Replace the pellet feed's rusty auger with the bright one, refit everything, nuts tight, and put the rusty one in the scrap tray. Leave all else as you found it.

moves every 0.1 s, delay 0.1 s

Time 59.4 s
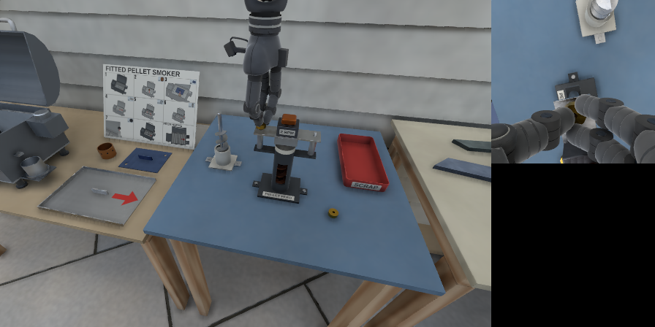C541 R512571376500600500545500590000t500490676i515511678m485504675e555432277

hold
R501501499i500492497e503502504
R501499499t500503498i500497498m500504501e508502505
R501493499500503500500t500490500i500508500m500515502e515502505
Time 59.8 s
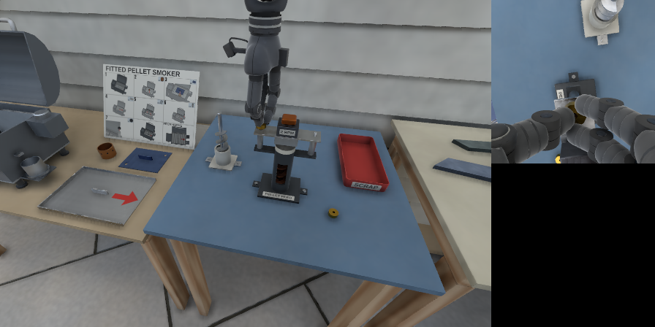C541 R512571376500600500542500591000t500490676i515511678m485504675e555432277

R501487499500509500500t500480501i500518500m500522502e523503506
R500484499501522499500t500479501i500519501m500522502e539509514
R498485499500536499500m500515501e550517525
R499485500500545500500i500506500e541517523
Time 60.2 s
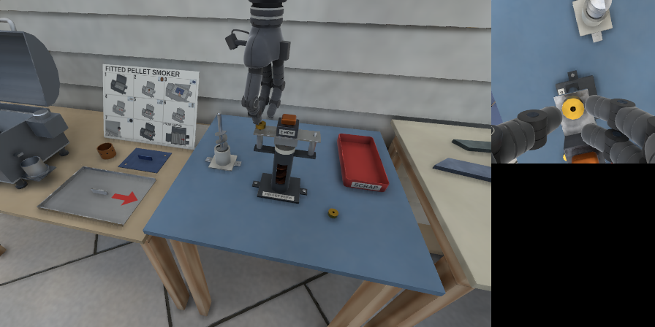C541 R512567376500600500555500583027t500474677i515524678m485523678e566434280

R499485500500549500500
R498485499500550499500
R497485499500549499500
R498485500500549499500
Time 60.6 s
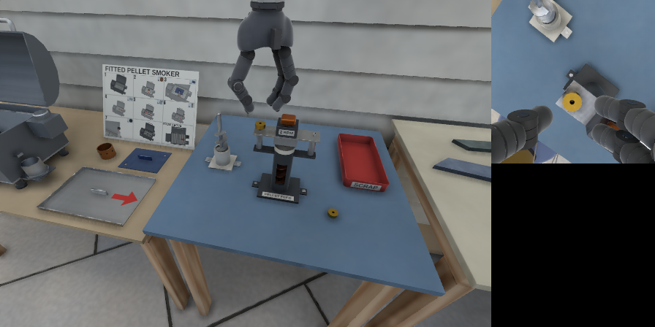C541 R512562376499600500593501537039t500468676i515530678m485530678e579439286

R499486500500549500500
R499488500499543500500
R499491500499536500500
R498497500500534499500e505508509
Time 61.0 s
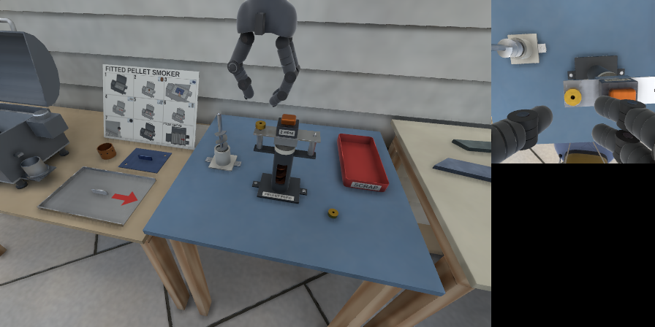C541 R513556376500600500592501461040t500468676i515530678m485531678e585443290

R498505499500535499500e503507508
R498511499500541500500e506510512
R499512500500547500500
R500513500500549500500
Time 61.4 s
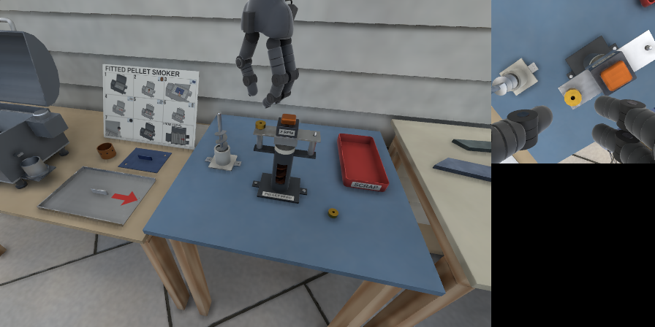C541 R512557376500600500558500419040t500468676i515530678m485531678e588446293

R499514500500549500500
R498513499500548499500e511520520
R498511499500544499500e508517516
R498508499500533500500e506514513
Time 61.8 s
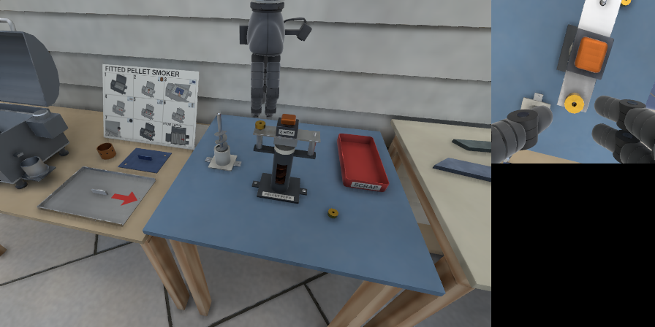C541 R513563376500600500490500401040t500468676i515530678m485531678e594454302

R499506500500522500500
R499502499500512500500
hold
hold
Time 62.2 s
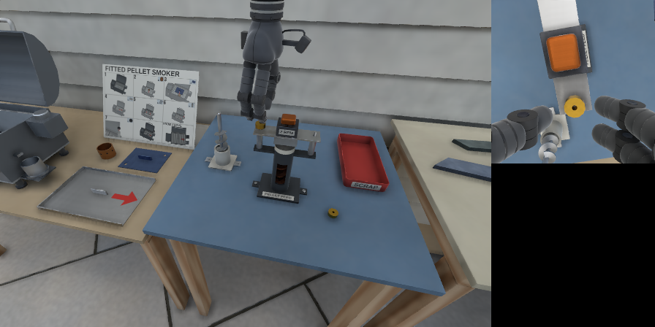C541 R513566376500600500455500411040t500468676i515530678m485531678e597459305

hold
R498508501t500504500i500496500m500496500
R498516501500499500500i500495500m500495500
R498520500t500505500i500495500m500495500
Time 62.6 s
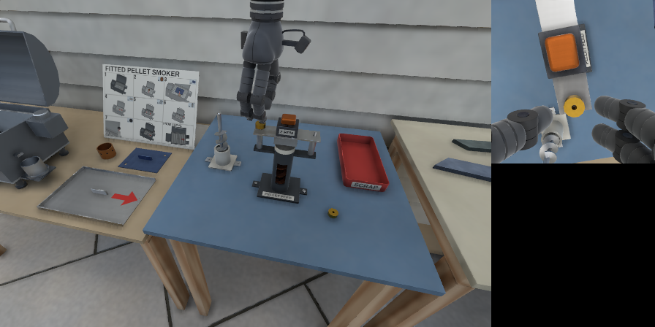C541 R512567376500600500455500411039t500469676i515530678m485530678e597459306

R499518499t500504500i500495500m500495500
R499512499500500499500t500504500i500495500m500495500
R499506499t500504500i500495500m500495500
Rt500504500i500495500m500495500
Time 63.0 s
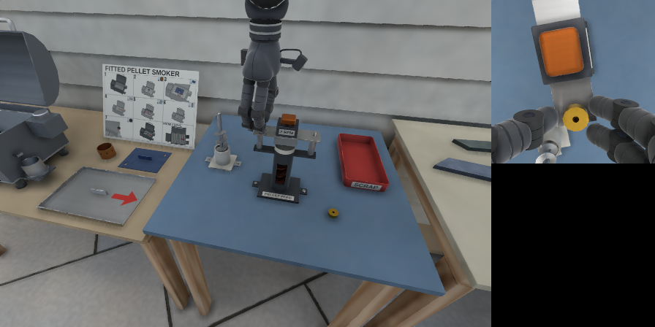C541 R512575376500600500456500410027t500474676i515524678m485524678e597463309

Rt500504500i500495500m500495500
Rt500504500i500495500m500495500
Rt500504500i500495500m500495500
Rt500501499i500499499m500499499
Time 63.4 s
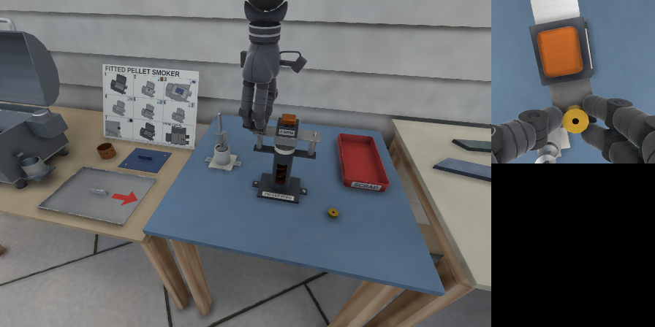C541 R512575376500600500455500410018t500478677i515518678m485519678e597463310

R498500500500500500500t500505498i500496498m500496498
R498500500500498500500t500509496i500494497m500494497
R498499500500486500500i500493498m500493498e497496497
R498499499500474500500t500509497i500493498
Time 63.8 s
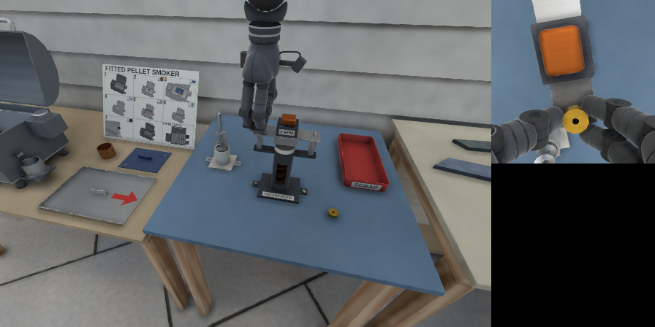C541 R512575376500600500458500409015t500480676i515517678m485517678e597463310

R498499499500468500500
R499499500500469500500
R499497500500478500500e495493495
R499495499500489500500
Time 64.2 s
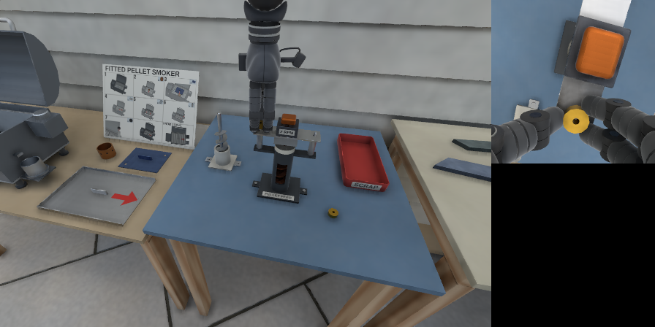C541 R512575376500600500501500400014t500480676i515517678m485517678e595460307

R498491499
R498489499
R498489500
R499491500
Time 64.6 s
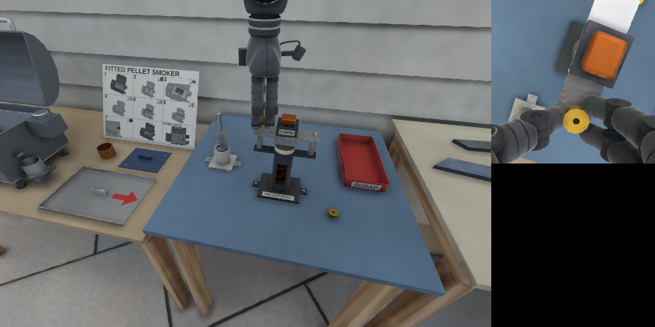C541 R512572376500600500506500400014t500480676i515517678m485517678e594457305

hold
hold
hold
R498480499500501500500
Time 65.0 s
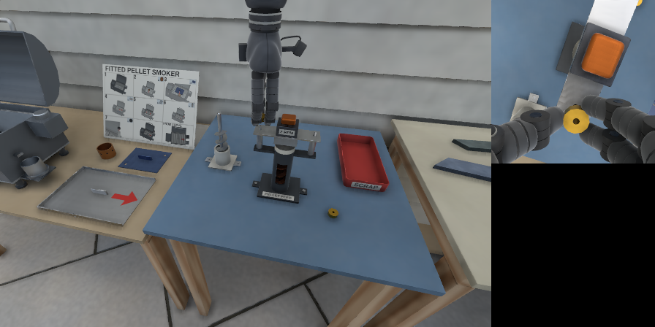C541 R512570377500600500506500400014t500480676i515517678m485517678e594456304

R498459499500502500500e492483483
R498443498500503500500e487475475
R498438498500504499500
R497441499500504499500
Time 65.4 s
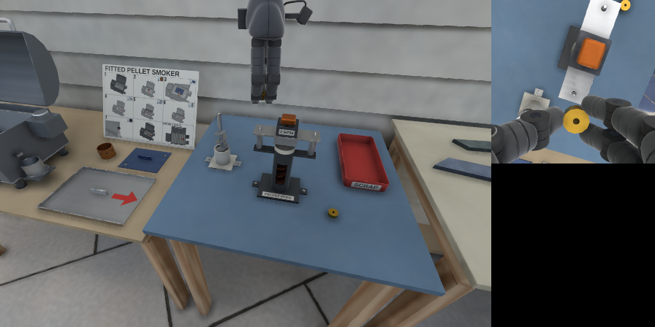C541 R512553376500600500503500400014t500480676i515517678m485517678e591450297

R495451499500503500500
R490472495500503500500
R482494490
R474521485500503499500
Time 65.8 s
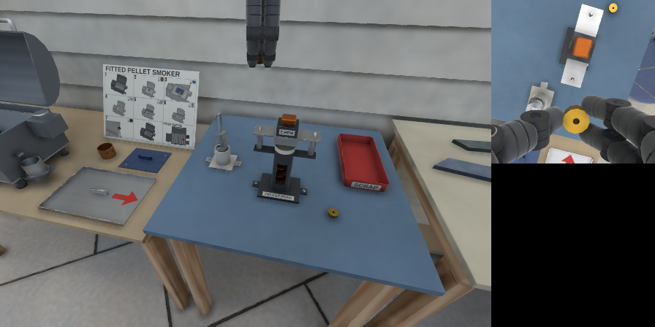C541 R510536376500600500499500400014t500480676i515517678m485517678e585442289

R469540482500504500500e502517524
R468552482499504500500e503522530
R469554482500503500500e500525533
R471557483500504500500e500528534
